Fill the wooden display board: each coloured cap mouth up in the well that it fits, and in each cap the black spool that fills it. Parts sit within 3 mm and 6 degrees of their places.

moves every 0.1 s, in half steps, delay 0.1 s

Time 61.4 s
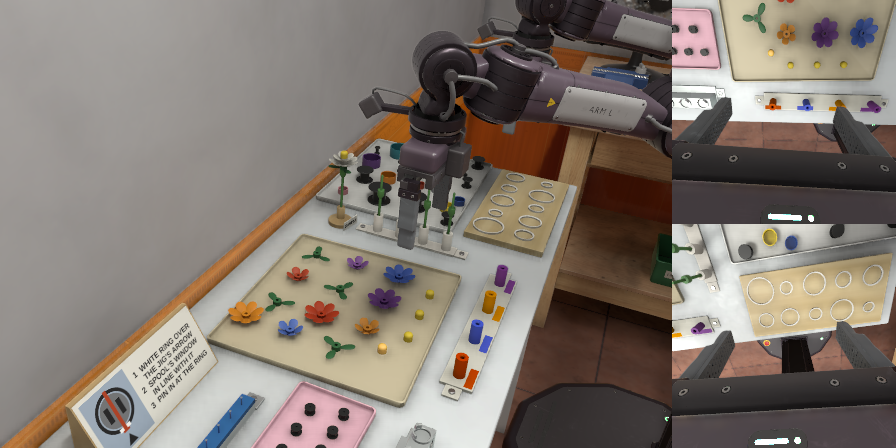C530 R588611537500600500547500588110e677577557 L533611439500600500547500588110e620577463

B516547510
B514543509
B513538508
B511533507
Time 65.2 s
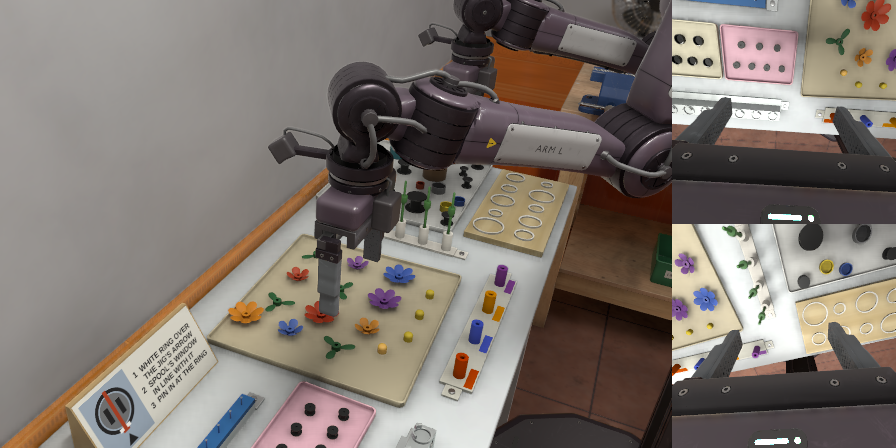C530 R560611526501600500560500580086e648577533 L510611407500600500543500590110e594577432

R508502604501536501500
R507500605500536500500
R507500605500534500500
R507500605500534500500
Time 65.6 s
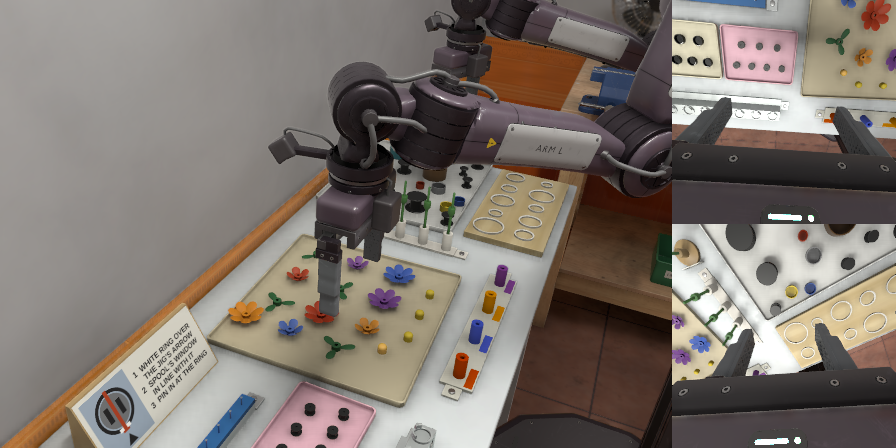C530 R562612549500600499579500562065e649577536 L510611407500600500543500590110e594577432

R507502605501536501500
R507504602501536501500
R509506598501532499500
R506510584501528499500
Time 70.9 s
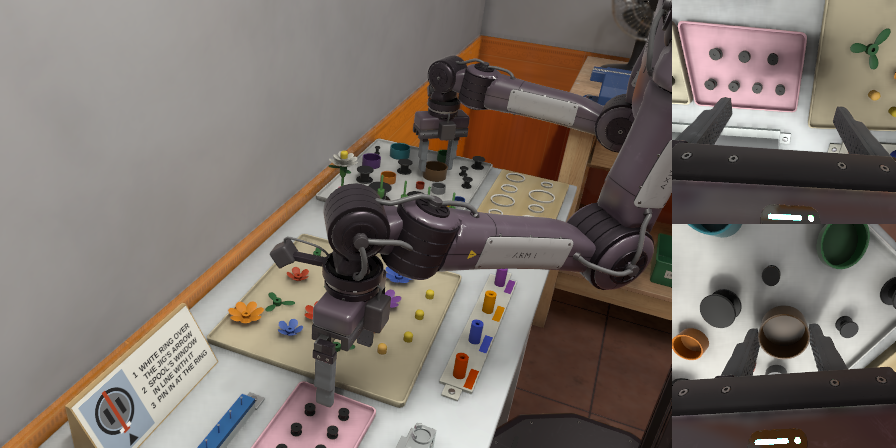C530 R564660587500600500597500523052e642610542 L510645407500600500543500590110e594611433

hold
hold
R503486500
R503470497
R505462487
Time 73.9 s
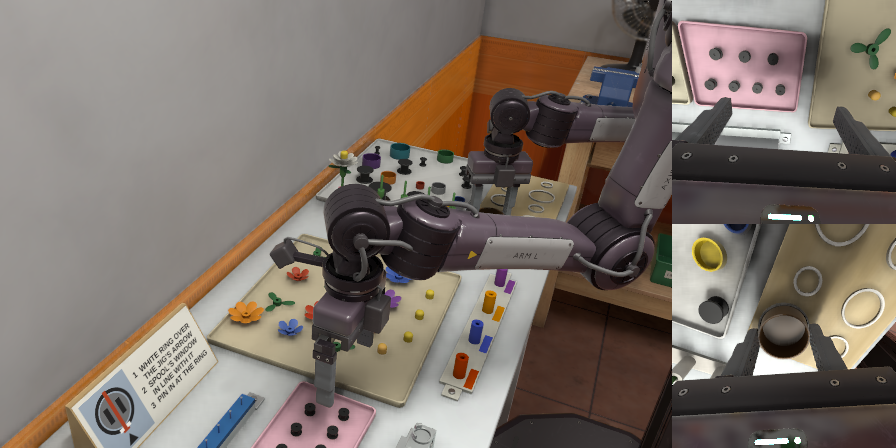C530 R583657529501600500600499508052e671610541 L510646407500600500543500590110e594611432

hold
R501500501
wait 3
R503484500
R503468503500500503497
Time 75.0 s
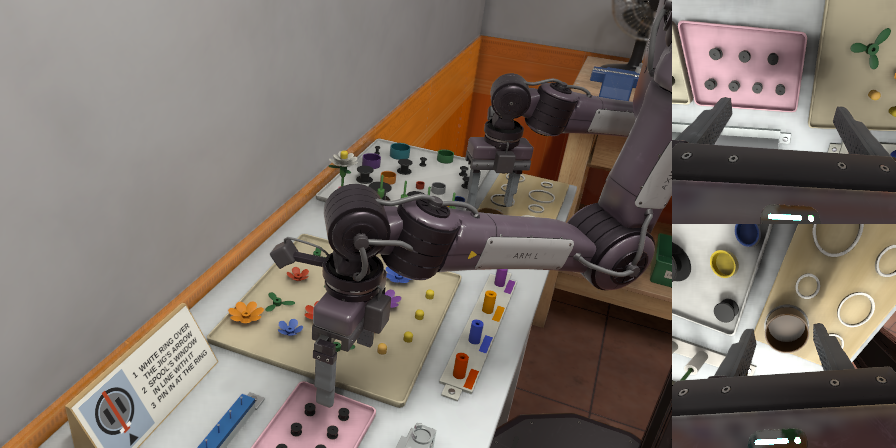C530 R581650533500600500600500508059e669610542 L510645407500600500543500590110e594611432

R462492592500504500500
R461496596500504500500
R462498597500504500500
R462500597
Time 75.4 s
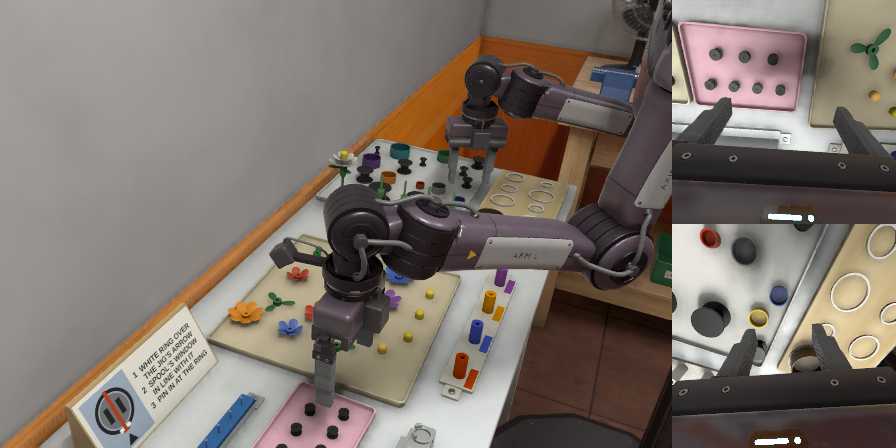C530 R572648554500600500600500505058e656612540 L510646407500600500543500590110e594611432

R462500597501504501500
R461500596501504501500
R461500596
R461500596500504500500
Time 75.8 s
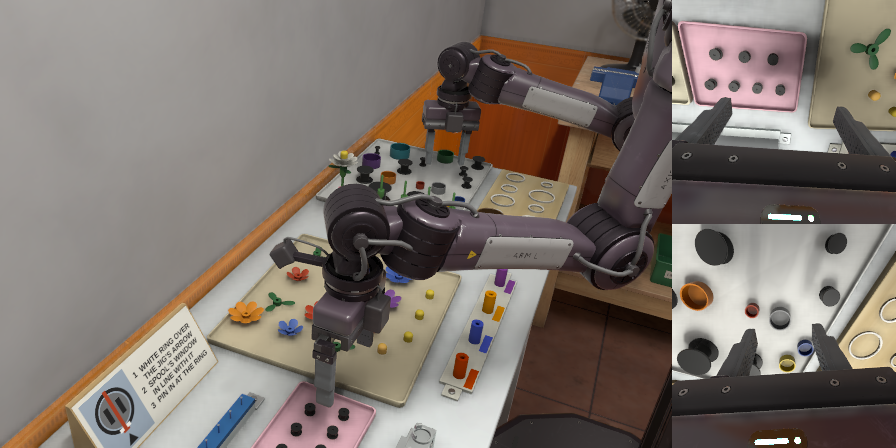C530 R563648576500600500600500502058e643610544 L510645407500600500543500590110e594611433

R462500597
R462500597501504501500
R462502595
R464506590501504501500
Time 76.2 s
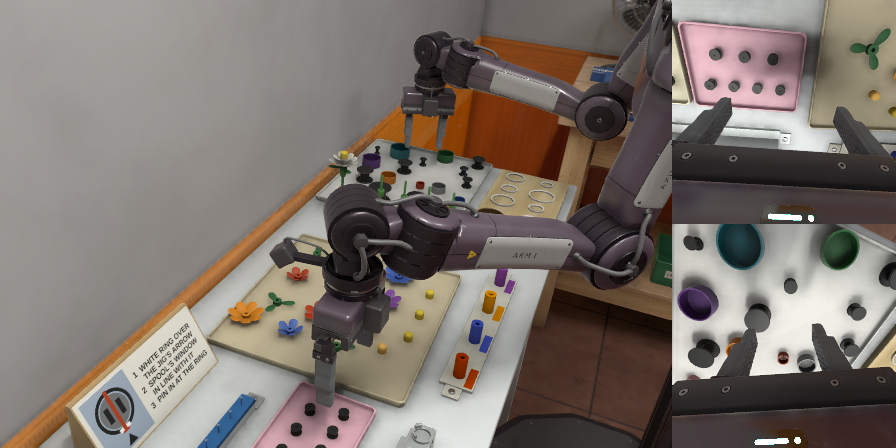C530 R555648594500600499600500500058e632606550 L510646407500600500543500590110e594611433

R470510577
R478516559503502500500
R487520539
R495520521
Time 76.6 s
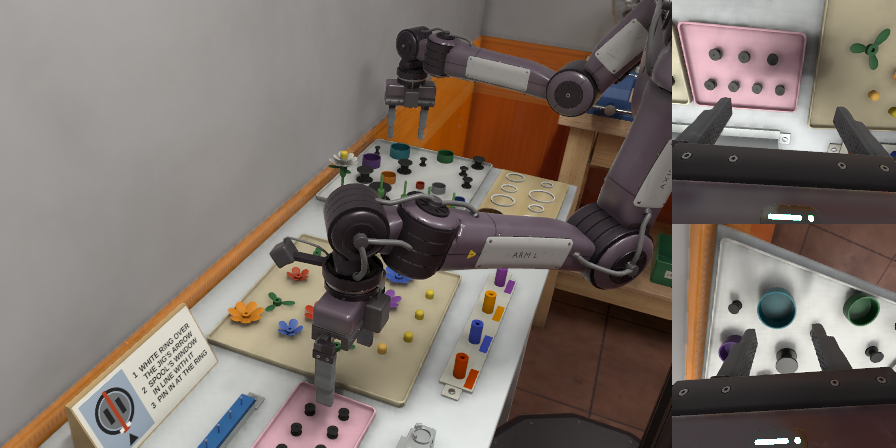C530 R547651611500600499600500498058e620598558 L510645407500600500543500590110e594611433

R498512507
hold
hold
hold
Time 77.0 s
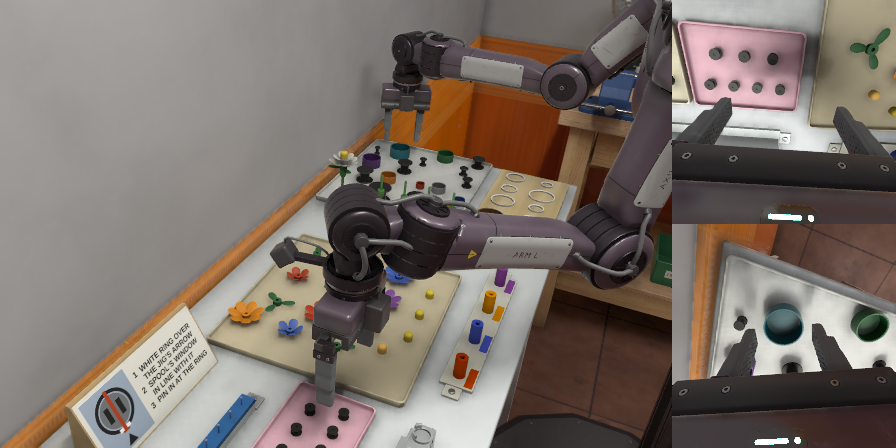C530 R546654614500600500600500498058e618597559 L510645407500600500543500590110e594611433

hold
R501512499
R501526499
R501526499
R501520499499500501486
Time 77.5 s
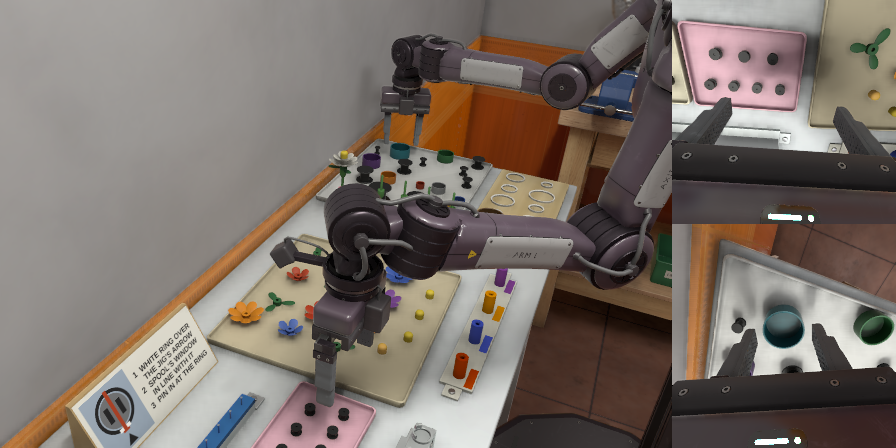C530 R546657614500600500600500498058e618597559 L510645407500600500543500590110e594611433

R503512500
R503504500
hold
hold
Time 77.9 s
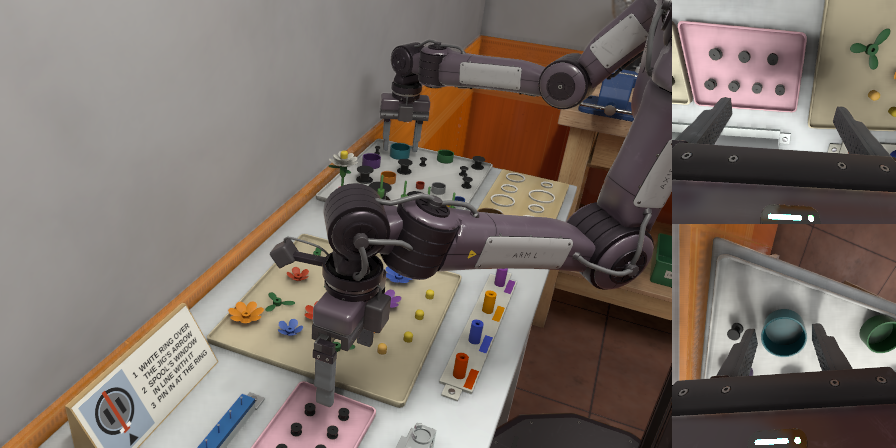C530 R546660614500600499600500498056e618596559 L510645407500600500543500590110e594611433

hold
hold
R503498500500500500496
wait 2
R501484499
R503468497
R516462491
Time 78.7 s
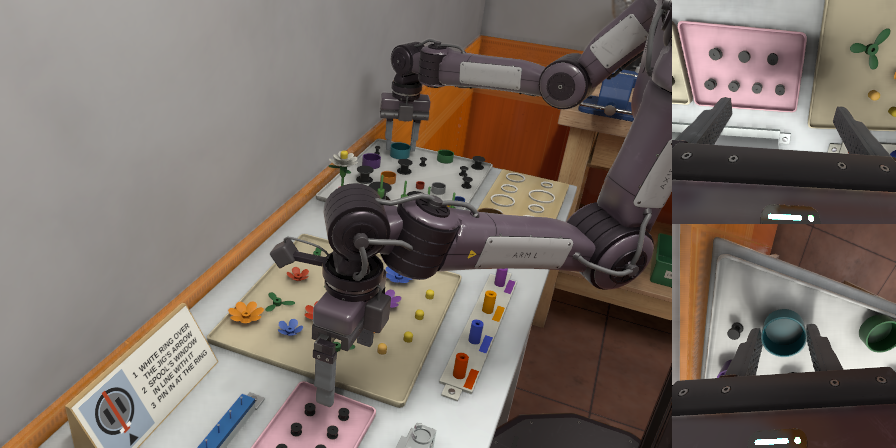C530 R546659614500600499600500498047e618596559 L510645407500600500543500590110e594611433

R531464480
R551470464500502500500
R570480452
R582490444
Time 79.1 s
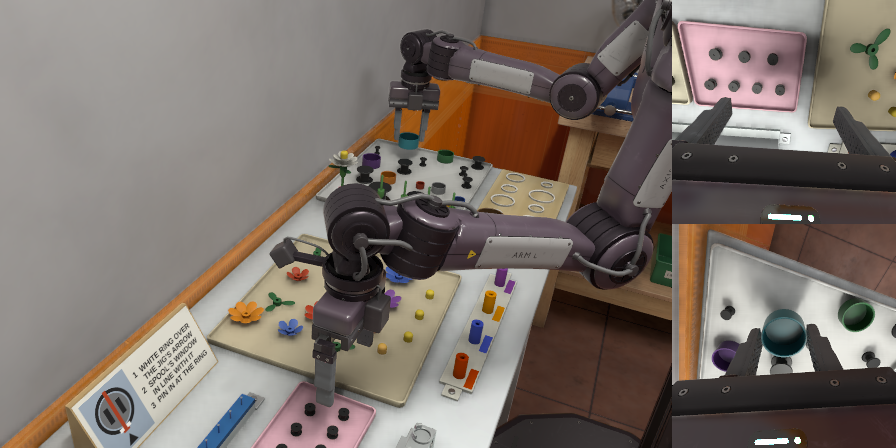C530 R552652609499600500600501497047e625602556 L510645407500600500543500590110e594611433

R583494440
R583498440499502499500
R585500441
R585500441500502500500
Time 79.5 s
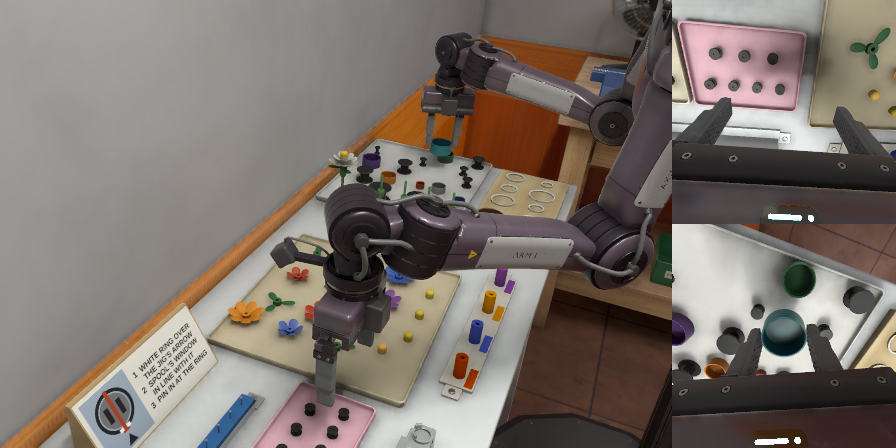C530 R570650597499600500600501496047e643610546 L510645407500600500543500590110e594611433

R586500440e584508450
R586500440499502499500e583500448
R586500440e581494450
R585500441499502499500e584486450
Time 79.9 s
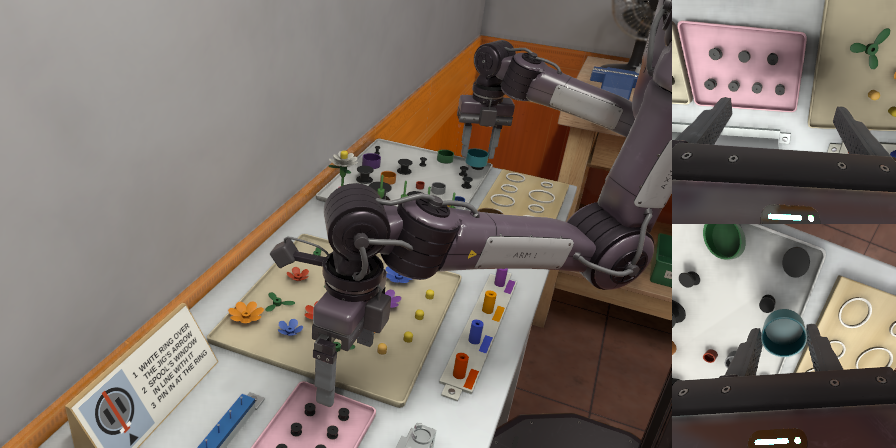C530 R588650584499600500600501495047e662612535 L510645407500600500543500590110e594611433

R583500443e584478450
R582502444500502500500e583470448
R577506445e577464448
R564512455500502500500e563464453
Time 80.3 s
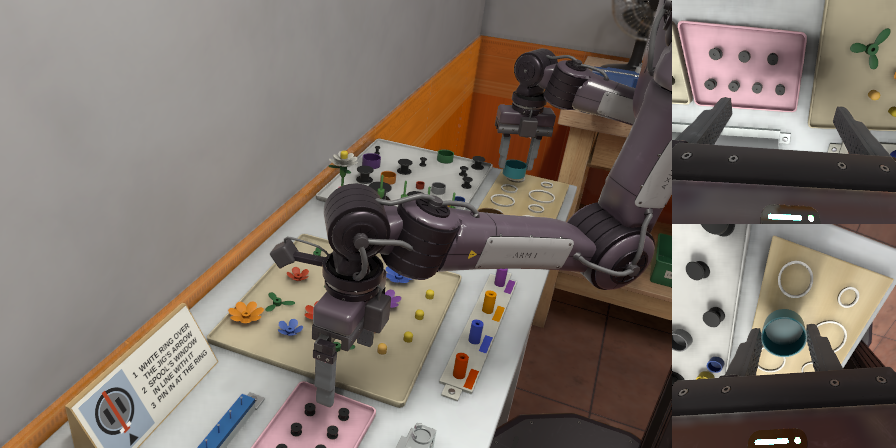C530 R606650571499600500600501494047e682607523 L510645407500600500543500590110e594611432

R551518467e546468461
R534522477e527478473
R519520488e512488484
R507512496e502496493
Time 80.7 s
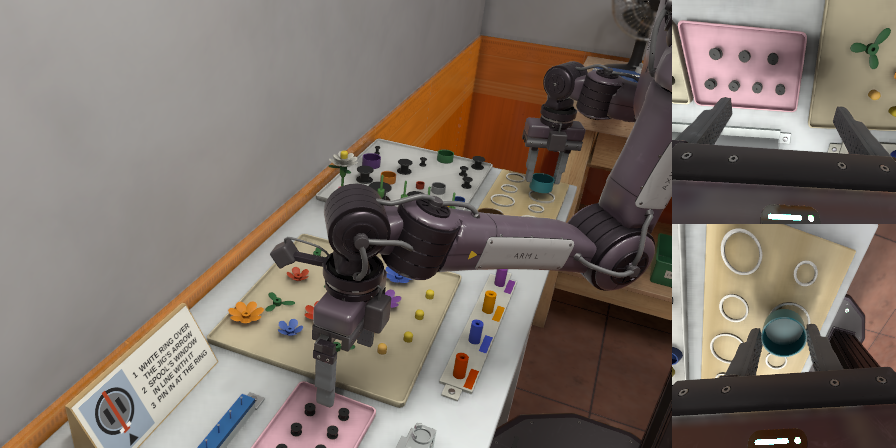C530 R617653563499600500600501493047e692600514 L510645407500600500543500590110e594611432

Re499500499
hold
R503500500
hold
R503506503
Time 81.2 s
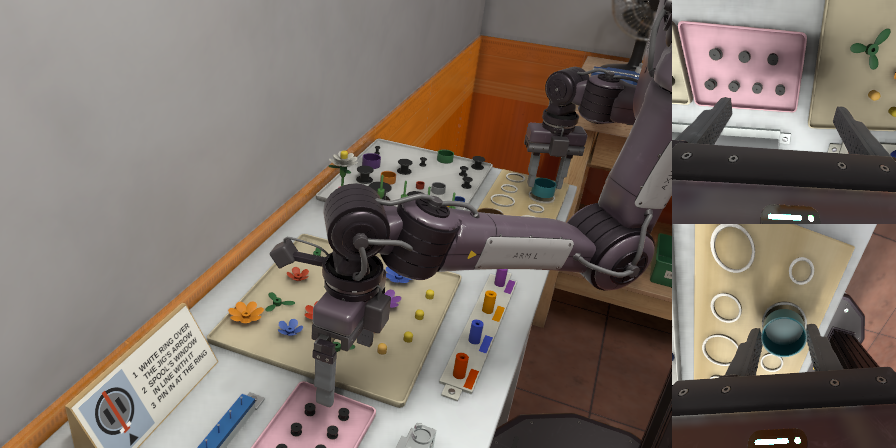C530 R618655562499600500600501493047e693599513 L510645407500600500543500590110e594611432

R503512503
R503512503
R501508501500500500510
R503506500500500500509
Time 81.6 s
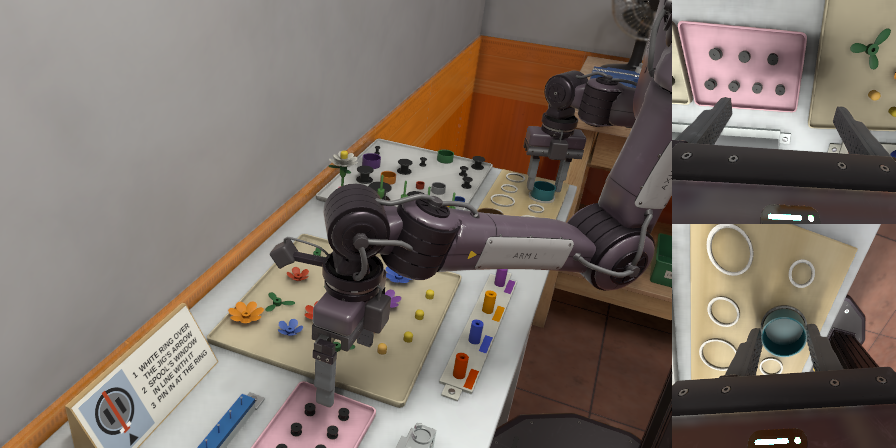C530 R618657563499600500600501493047e692599512 L510645407500600500543500590110e594611432

hold
hold
hold
hold
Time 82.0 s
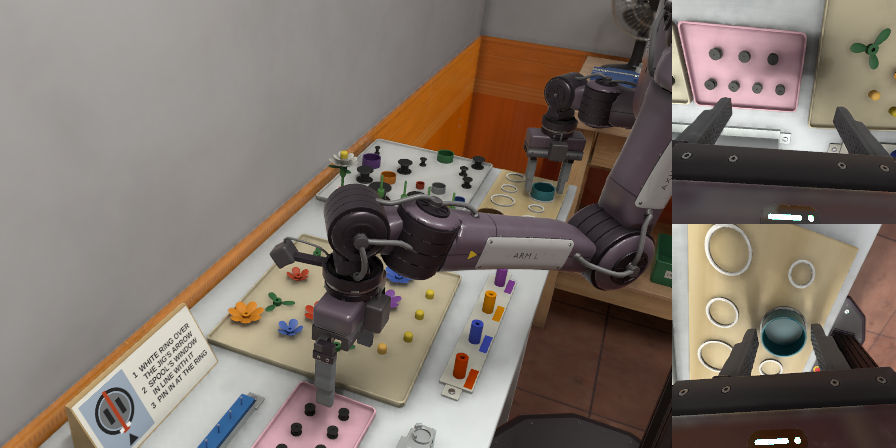C530 R618658563500600500600500493056e692599512 L510645407500600500543500590110e594611432

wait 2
R501484501
R499468501500500500497
R488464505
R471466513500496500500
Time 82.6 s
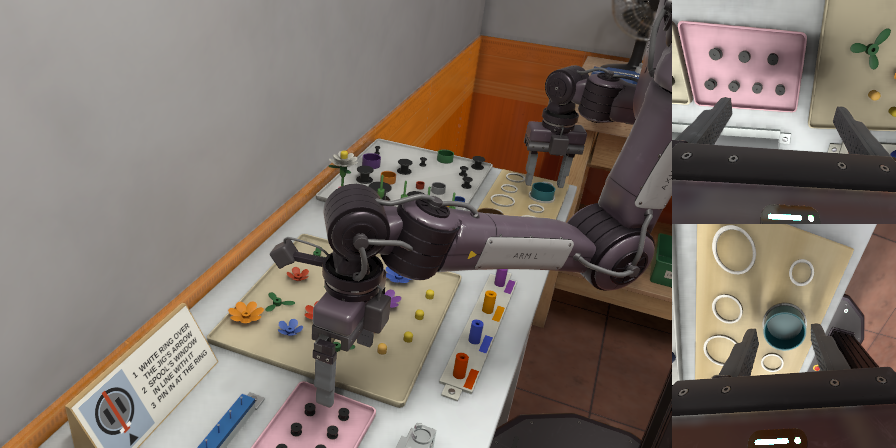C530 R618653563500600500600500493056e693599513 L510645407500600500543500590110e594611432

R448472523501490499500
R428482531503484500500
R416490536503482500500
R411496536503480500500
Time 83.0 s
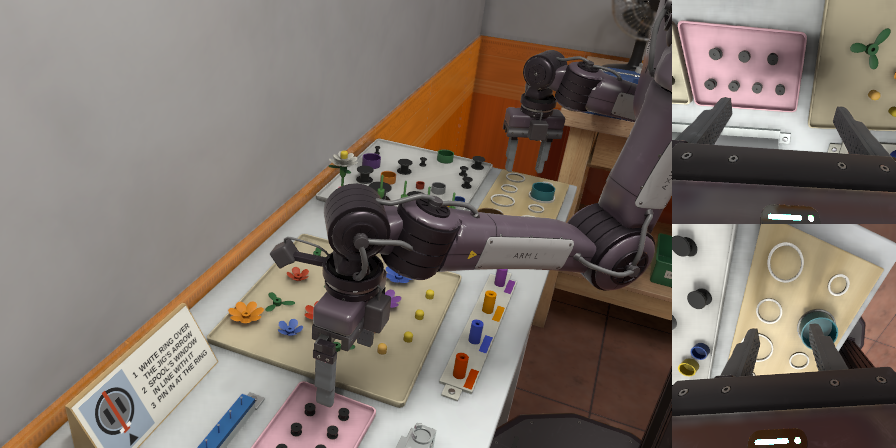C530 R602648569500600502600500503053e681608528 L510645407500600500543500590110e594611432

R409498537503480500500
R411498536501480501500
R411500536503480503500
R411500536504480502500
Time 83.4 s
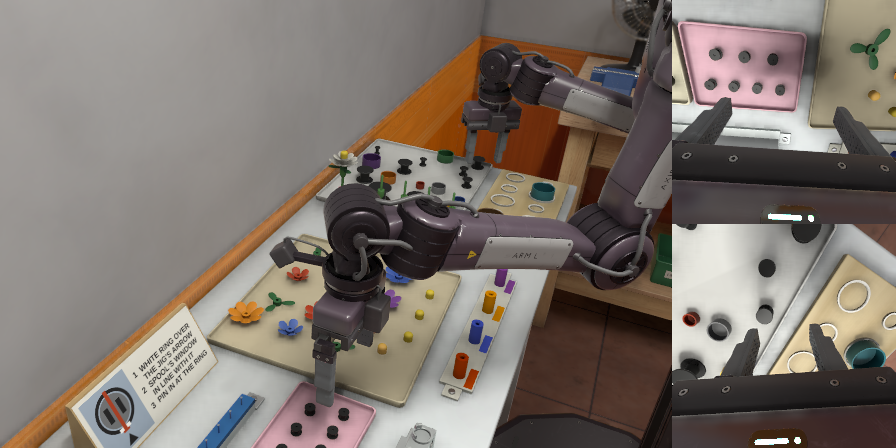C530 R584648577500600503599500517053e666611536 L510645407500600500543500590110e594611432

R411500536504480502500
R412500537503480503500
R411500536503480503500
R412498537503480503500
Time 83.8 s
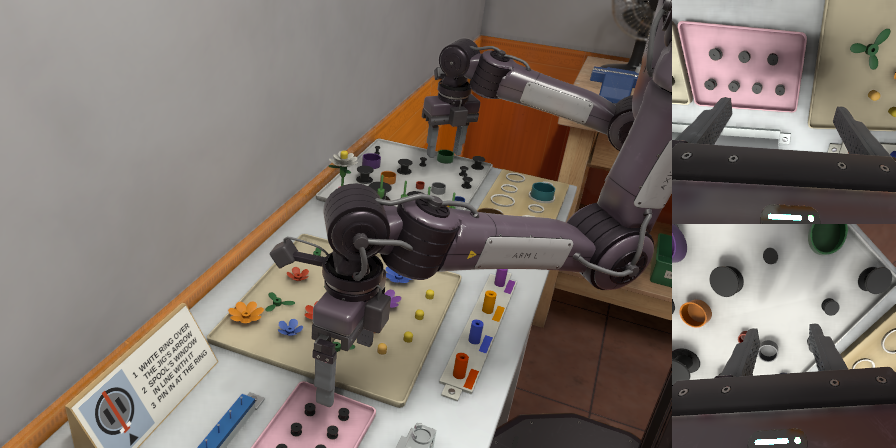C530 R561649586498600506594500533053e643610545 L510645407500600500543500590110e594611433

R412498537503480503500
R412500537503482503500
R412502534503482503500
R418506532503482503500
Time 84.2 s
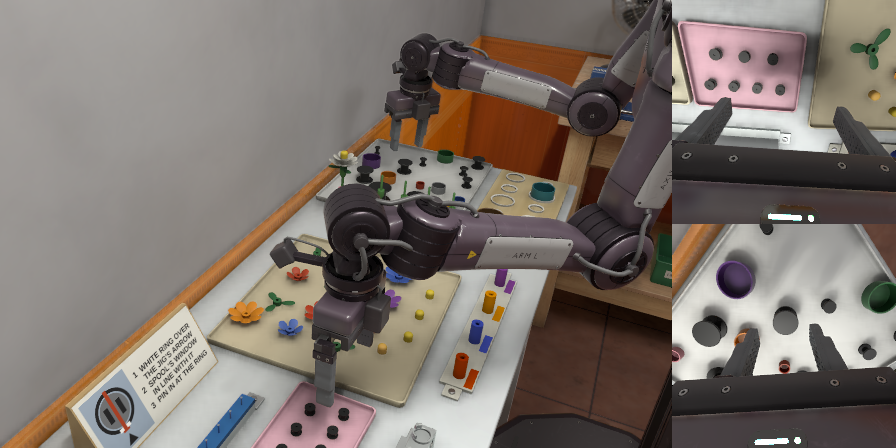C530 R544649593497600507589500545053e630605550 L510645407500600500543500590110e594611433

R432512530503484503500
R448516523503488503500
R468520513
R486520505
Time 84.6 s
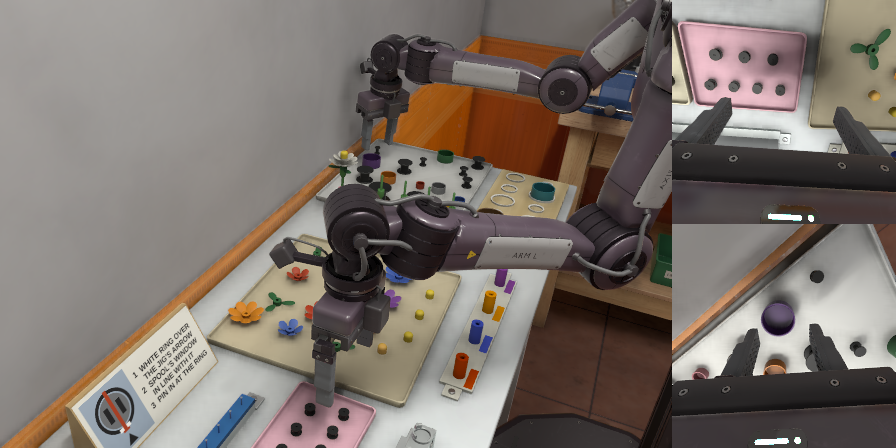C530 R530652599495600508584500554053e616597555 L510646407500600500543500590110e594611433

R497512503
hold
hold
R503514500
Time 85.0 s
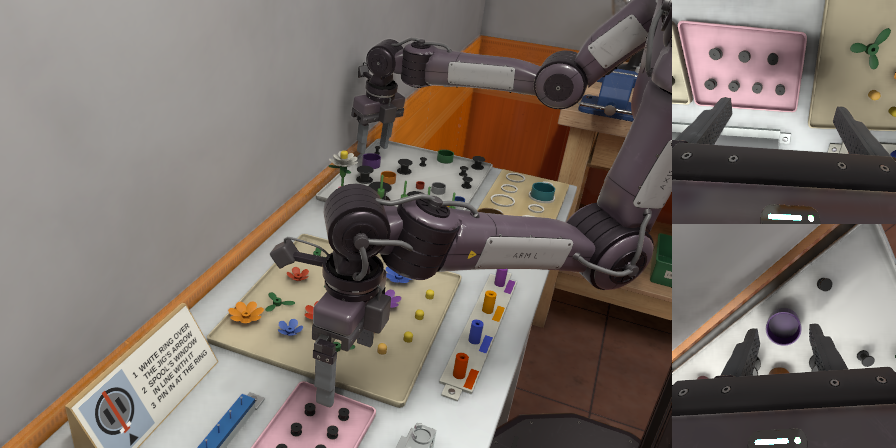C530 R528655599495600508584500554053e613595556 L510645407500600500543500590110e594611433

R501528499
R501528499
R501522499500500500487
R504512499
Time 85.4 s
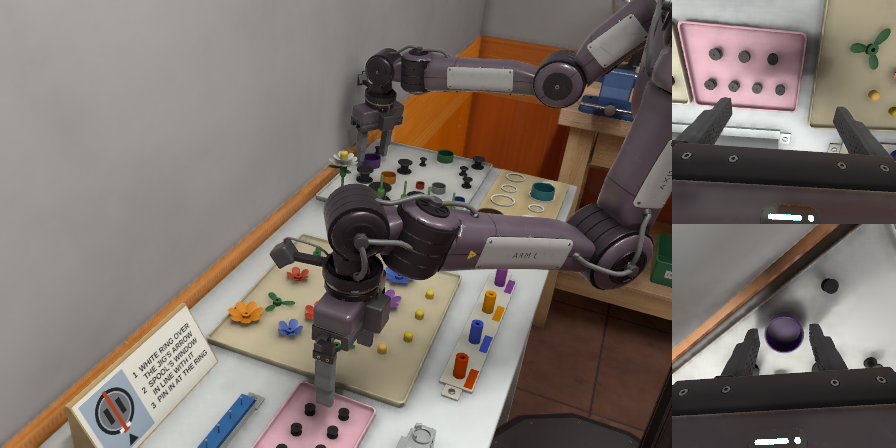C530 R528660599495600508584500554053e613594556 L510646407500600500543500590110e594611433

R504504499
hold
R503500500501500501497
hold
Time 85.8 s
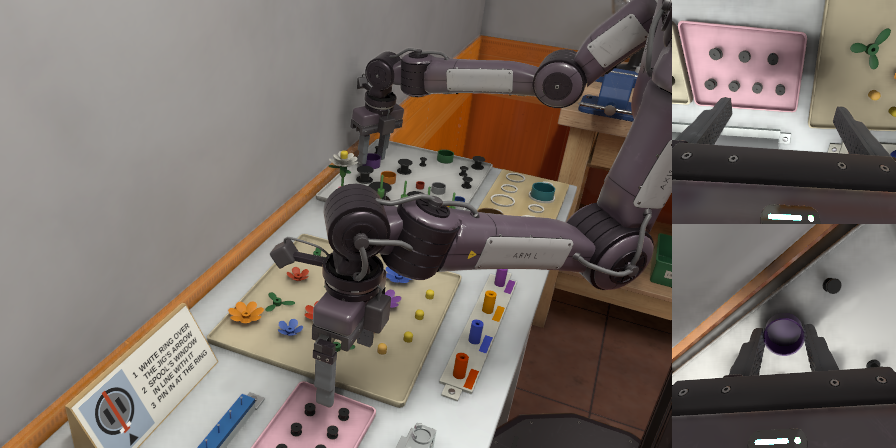C530 R528661599494599509584500554042e613594556 L510645407500600500543500590110e594611433

hold
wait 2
R503486500
R506470500
R516460494
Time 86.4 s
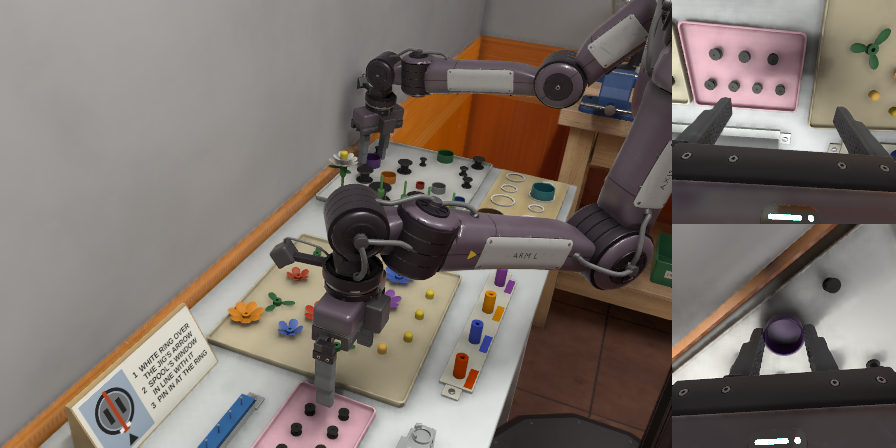C530 R528660599495599509584500554042e613595556 L510646407500600500543500590110e594611433

R532460482500502500500
R555470466500508500500
R574480454500512500500
R587488447499512499500
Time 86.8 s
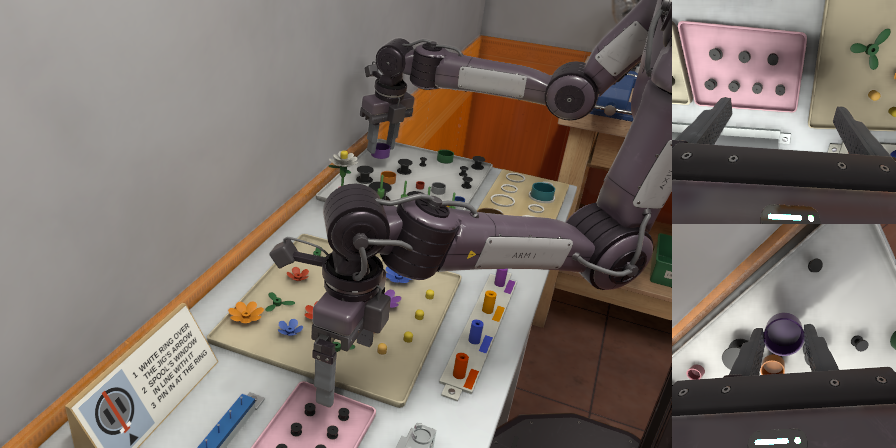C530 R537652593494599509586500551042e625603551 L510646407500600500543500590110e594611433

R589494446499514499500
R590498444500514500500
R590500444500514500500
R591500446499514499500
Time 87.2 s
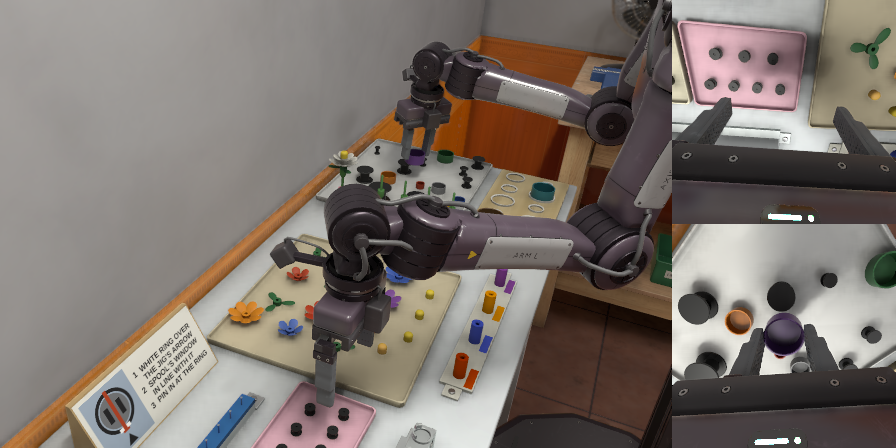C530 R553651583495599509590500543042e640609546 L510645407500600500543500590110e594611433

R591500446499514499500
R590500444500514500500e590502477
R590500444500514500500
R587502447499514499500
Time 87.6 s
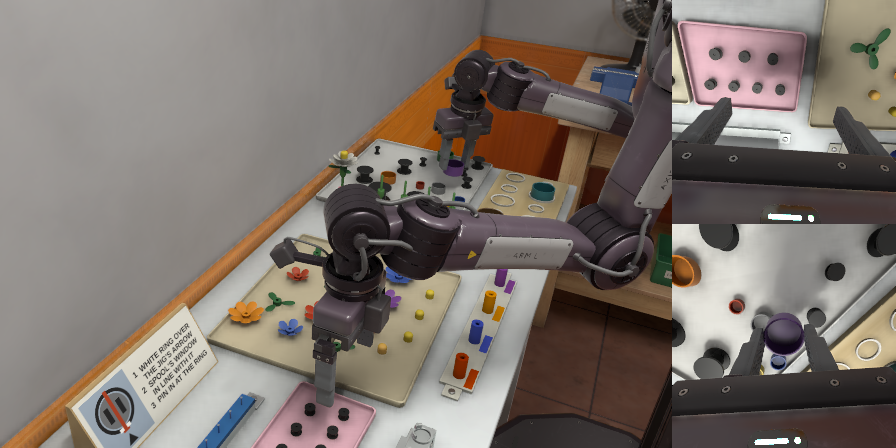C530 R573650570496599510594501534042e661611541 L510645407500600500543500590110e594611433

R583506451499512499500
R571512456500510500500
R557516464500508500500
R536520477
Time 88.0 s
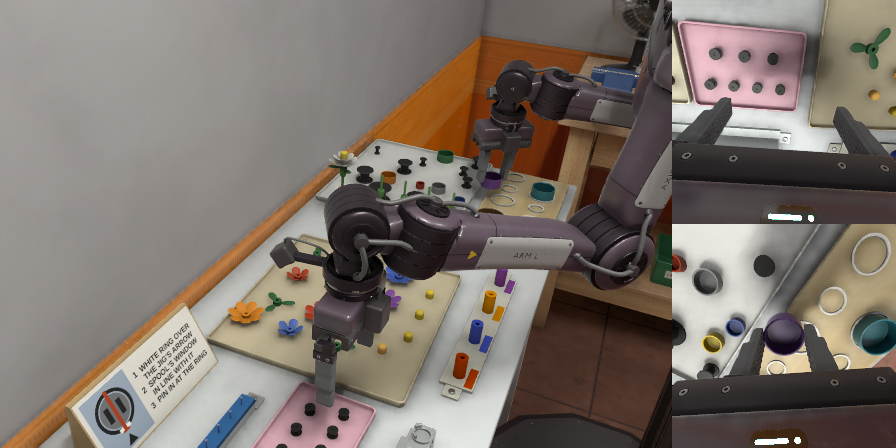C530 R590652559497599510597501525042e680608539 L510645407500600500543500590110e594611432

R520522490499502499500
R509514498
hold
hold
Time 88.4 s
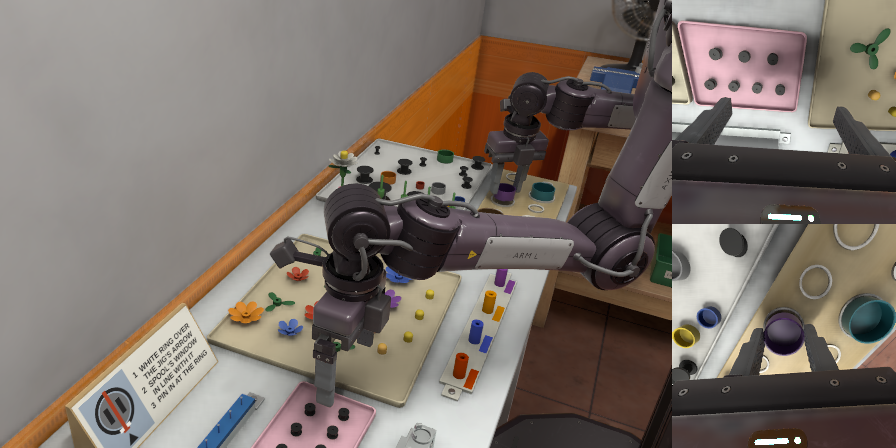C530 R596656556498600510597500522042e686606538 L510645407500600500543500590110e594611432

hold
R503506500
R501512501
R500512500
R500508500500500500509
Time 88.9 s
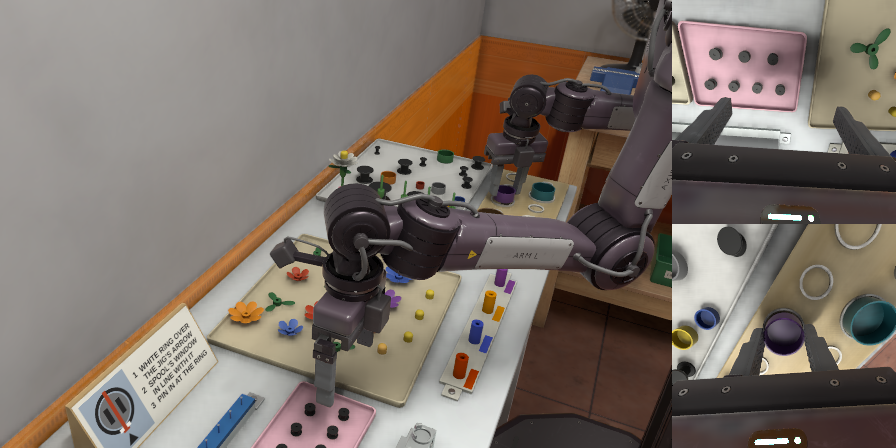C530 R596657556498600510597500523042e686606538 L510645407500600500543500590110e594611432

R503504500
R503502500
hold
hold
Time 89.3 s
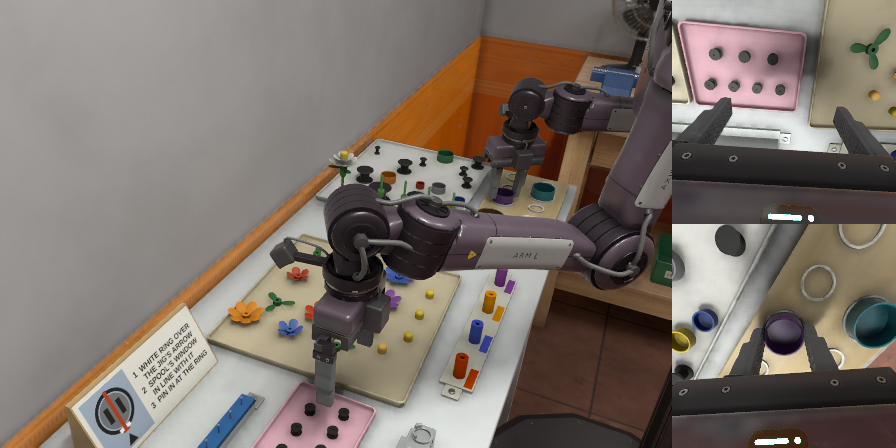C530 R595658556498600510597500522042e686606538 L510645407500600500543500590110e594611432

hold
hold
hold
R503484500
R501468501
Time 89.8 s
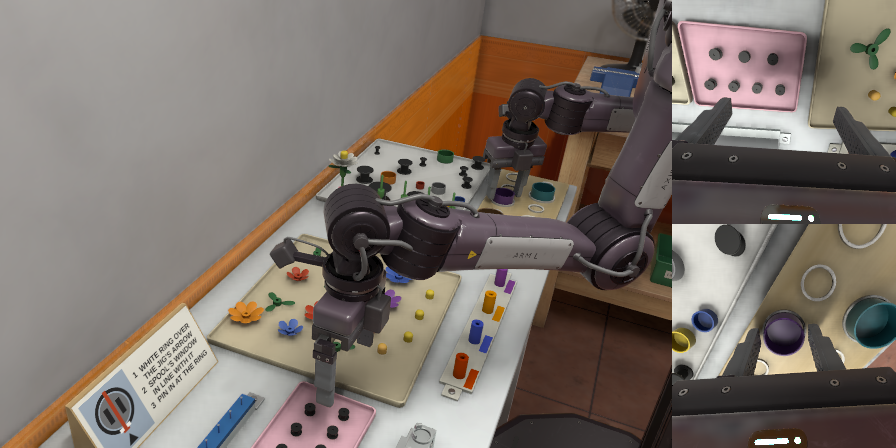C530 R595657556498600510597500523051e686606538 L510645407500600500543500590110e594611432

R495462515500502500500
R487464536500504500500
R476472560497510500500
R468482581494514500500
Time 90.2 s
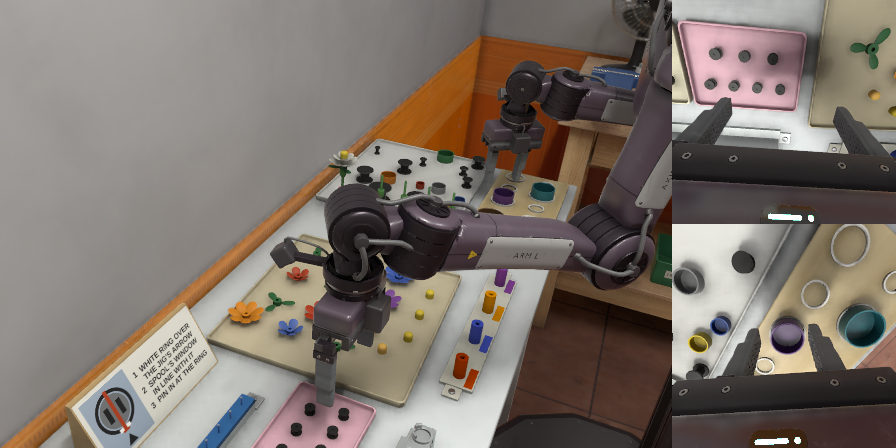C530 R592650564498600509598500519051e680608538 L510645407500600500543500590110e594611432

R462492592494514500500
R461498596496516498500
R462500597496516498500
R465500598496516501500
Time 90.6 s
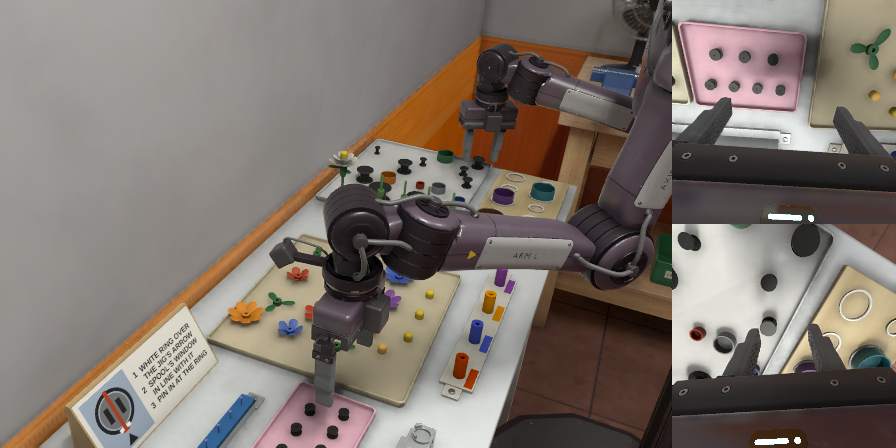C530 R584649582500600505600500508051e665611538 L510646407500600500543500590110e594611432

R465502595496516501500
R464504590496516501500
R468510581497514500500
R475516564499510501500
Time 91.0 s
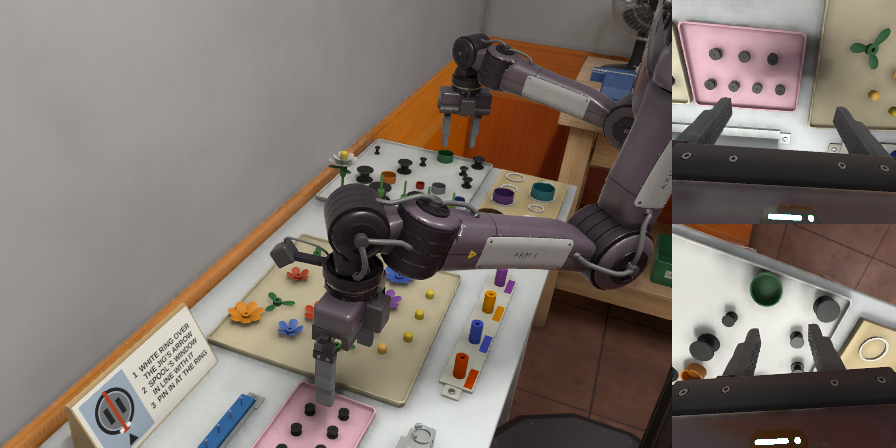C530 R576650602500600501600500497051e648611545 L510645407500600500543500590110e594611433

R486522540500506500500
R495522521
R500512508501500501500
hold
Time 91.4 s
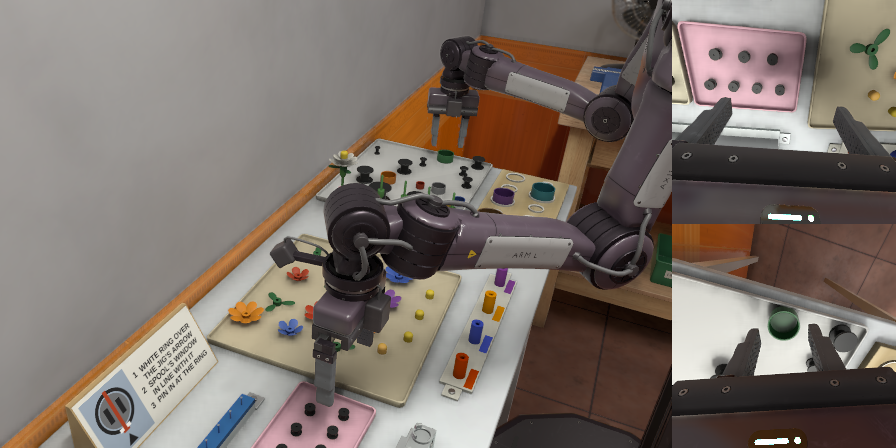C530 R573655610501600500600499493051e640608550 L510645407500600500543500590110e594611433

hold
hold
hold
R501514499
R503526497
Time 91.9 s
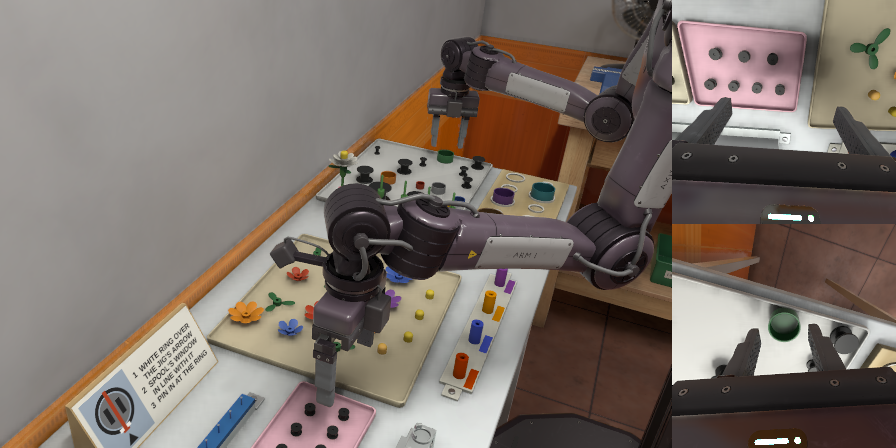C530 R573655610500600500600500493051e640608550 L510645407500600500543500590110e594611433

R503528497
R501522499500500500485
R501512501
R501504501
